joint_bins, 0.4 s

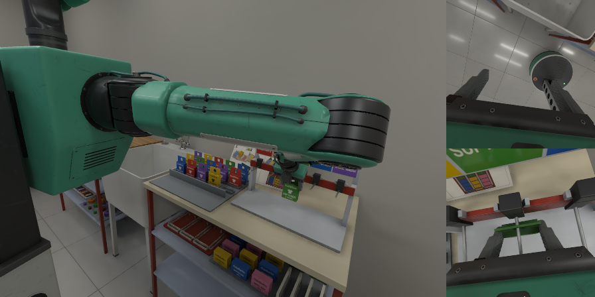R joints 93 92 -114 110 -125 43 50, 526 -583 129, 56 -13 -82, -25 -97 -1, 62. L joints 110 90 -86 117 102 -111 29, 401 501 375, 0 0 -100, 0 -100 0, 110. Torso joints 737. Base. Camera -276 -592 481, 89 35 -28, 38 -92 6

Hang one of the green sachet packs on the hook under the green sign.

127 125 127 125 128 126 129 139 128 128 128 128 128 128 128 255 128 128 128 128
